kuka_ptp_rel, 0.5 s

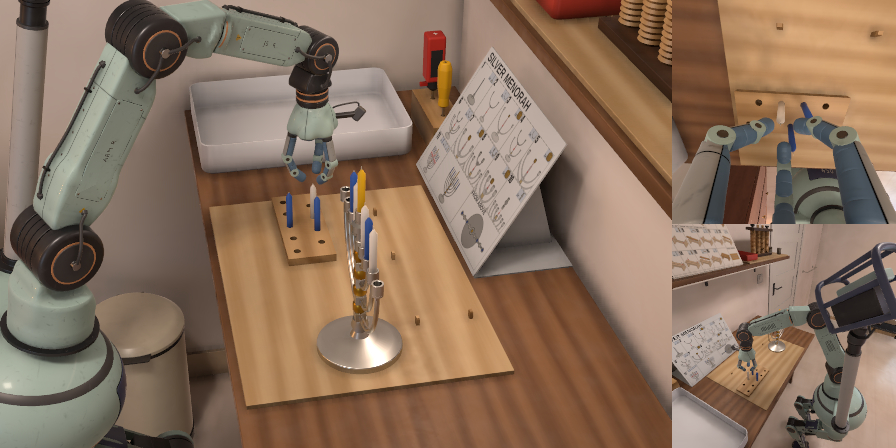R joints -24 14 91 -5 65 146, 444 190 128, -1 0 -100, -50 -87 1, 26, tips 0 -21 147, 18 11 147, -18 11 147. Torso joints 143. Base. Camera 27 -1601 1201, 21 81 -54, 97 -25 0

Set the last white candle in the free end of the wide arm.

PTP_REL {A1 0.00, A2 3.16, A3 3.59, A4 -0.43, A5 -6.79, A6 0.35}
GRIP(26.6)
